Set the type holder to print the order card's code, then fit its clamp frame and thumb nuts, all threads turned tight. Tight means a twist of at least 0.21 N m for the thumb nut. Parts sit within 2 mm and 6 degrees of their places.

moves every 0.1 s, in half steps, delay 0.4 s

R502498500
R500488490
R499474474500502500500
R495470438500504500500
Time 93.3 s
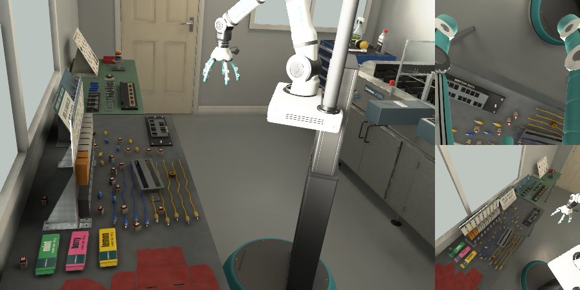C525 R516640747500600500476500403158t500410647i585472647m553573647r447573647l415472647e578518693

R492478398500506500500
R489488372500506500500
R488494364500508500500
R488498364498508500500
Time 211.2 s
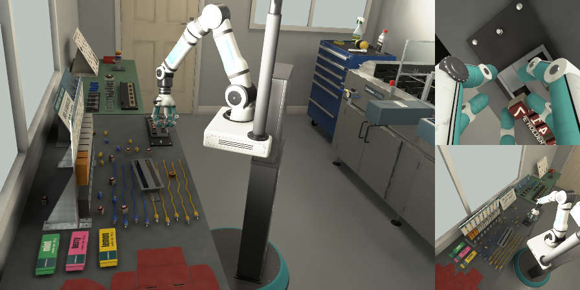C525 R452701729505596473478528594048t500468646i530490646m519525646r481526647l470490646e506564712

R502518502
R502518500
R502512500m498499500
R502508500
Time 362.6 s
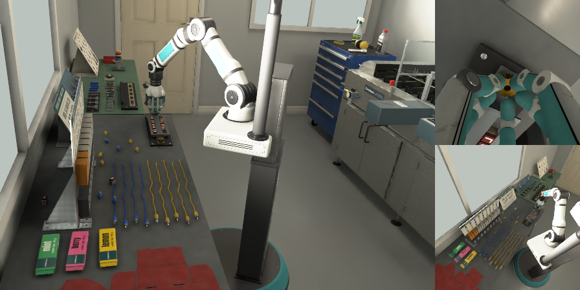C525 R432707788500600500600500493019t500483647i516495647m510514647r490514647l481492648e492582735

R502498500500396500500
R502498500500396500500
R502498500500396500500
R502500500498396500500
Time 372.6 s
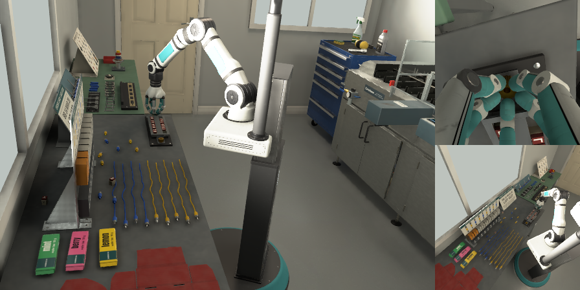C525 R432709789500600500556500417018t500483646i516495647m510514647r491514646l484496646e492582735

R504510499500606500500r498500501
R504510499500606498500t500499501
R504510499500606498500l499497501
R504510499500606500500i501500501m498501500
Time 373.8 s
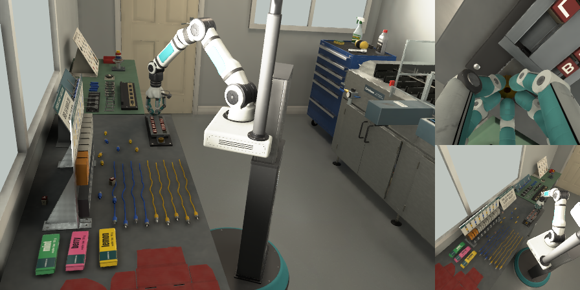C525 R432709789499600500400499507018t500483647i516495646m510514647r490513647l484495646e492583735

R504510497500606500500l497497502
R504510497500606500500
R504510497500606500500
R504510497500606500500l497496502
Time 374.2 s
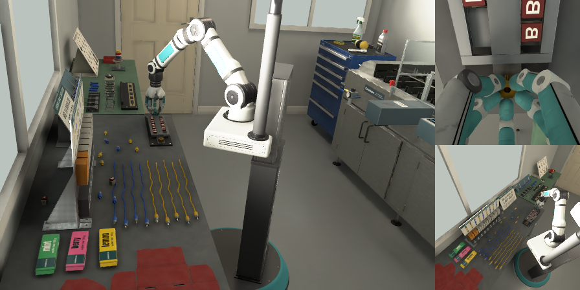C525 R432709789500600500434500575019t500483647i516495646m510514647r489513647l484495646e492583735

R504510497500606500500m499500500r501500499
R504510497500606500500r502500499
R504510497500606500500t500500501l497496503
R504510497500606500500
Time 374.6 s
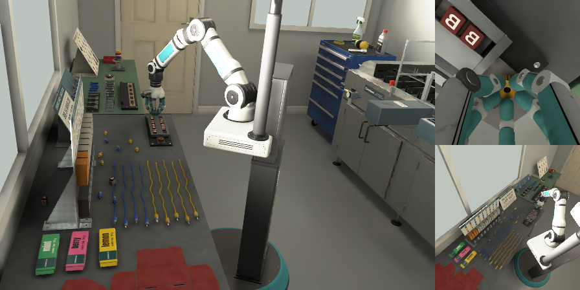C525 R432709789500600500505500600019t500483646i516495647m510514647r489514647l484495646e492583735

R504510497500606500500
R502510500500606500500
R502510500500608500500r499500500
R502510500500608500500l496496503
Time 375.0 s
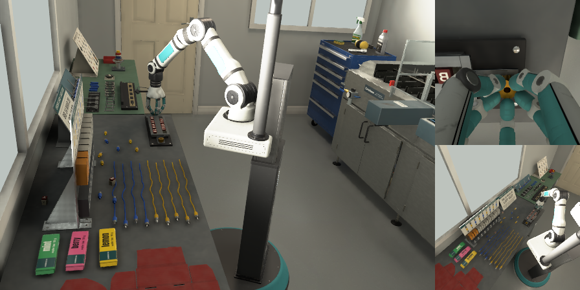C525 R432709789500600500574499567018t500483646i516495647m510514647r490514646l484495646e491583735

R502508500500596500500
R502500500500558500500m500500499
R502492500500512500500
R502492500500458500500
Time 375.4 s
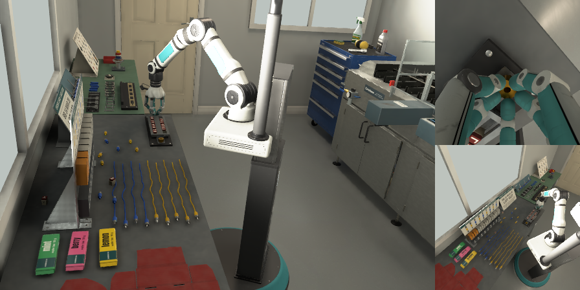C525 R432709788500600500600500495018t500483647i516495647m509514647r491514646l484495647e491583735

R504494497502416500500m501500501l501501499
R504496497502398500500i500500499m501500501l502503498
R502498500500396500500
R502498500498396500500
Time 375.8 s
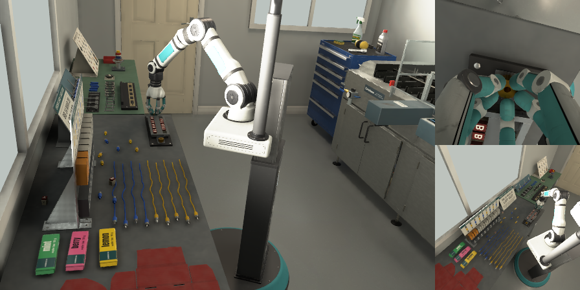C525 R432709789500600499589500454018t500483647i517495647m509514646r490514646l482492649e492583735

R502500500498396500500l501501499
R502498500500396500500
R502498500500396500500
R502498498500396502500
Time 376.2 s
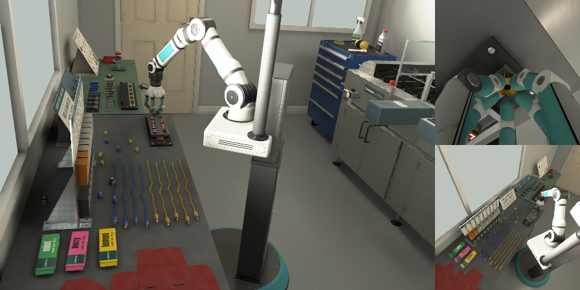C525 R432708788500600500598499522019t500483647i516495646m510514647r490514646l483494648e492582735

R502500500500398502500
R502498500500398500500
R502498500500396500500
R500498500500396500500
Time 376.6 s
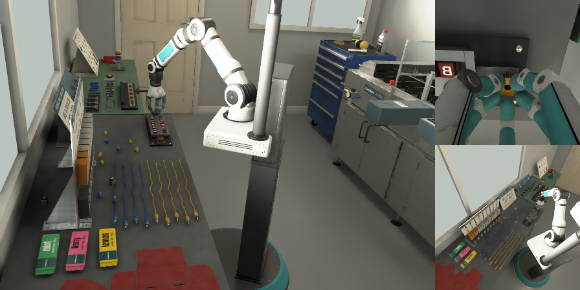C525 R432708788501600500554500584019t500483647i517495646m510514647r490514646l484495647e492582735

R502498500500396500500
R502500498500396500500
R502500498500396500500
R502498500500396500500
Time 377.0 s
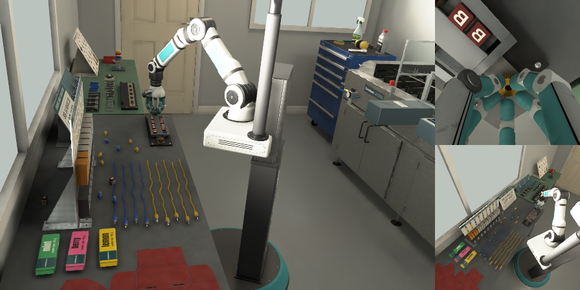C525 R432708788500600500480500598019t500483647i517495646m510514647r490514646l484495647e492582735

R502498500500396500500
R502498500500396500500
R502498500500396500500
R502498500500396500500
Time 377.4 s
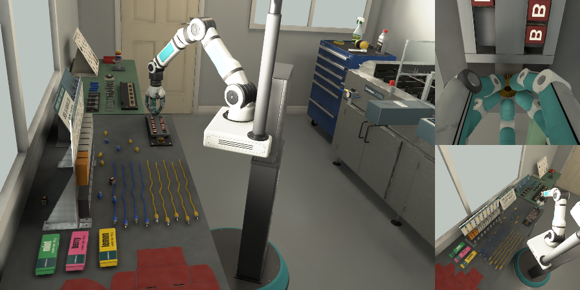C525 R432708788500600500423500564019t500483647i517495646m510514647r490514646l484495647e492582735

R502498500500396500500
R502498500500396500500
R502498498500396500500
R502498498500396500500
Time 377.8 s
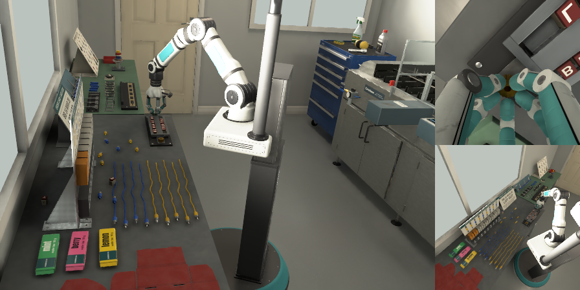C525 R432708788500600500402500481019t500483647i517495646m510514647r490514646l484495647e492582735

R502498500500396502500
R500498500500396502500
R502498500500398500500
R502498500500398500500
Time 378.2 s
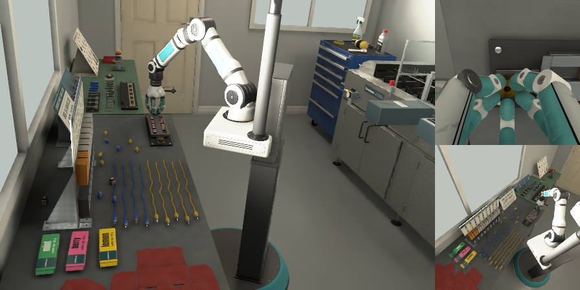C525 R432708789500600500436500424019t500483647i517495646m510514647r490514646l484495647e492582735

R502498500500408500500
R502498500500446500500
hold
hold
